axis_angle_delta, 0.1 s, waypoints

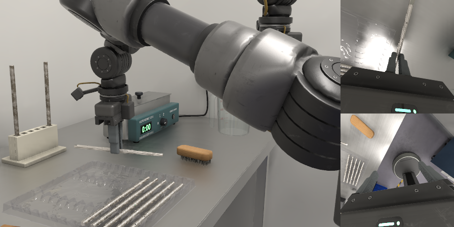R 450 81 206, 0 0 -100, 0 -100 0, 110. L 614 393 50, 6 -5 -100, 81 -57 8, 9. Camera -277 568 337, 92 -32 -22, -33 -94 1

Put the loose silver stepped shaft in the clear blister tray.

right position: 0.0 0.1 0.0
left position: -2.2 0.8 1.3; rotation: 0.00 0.07 1.00 10.0; gripper: 0.1
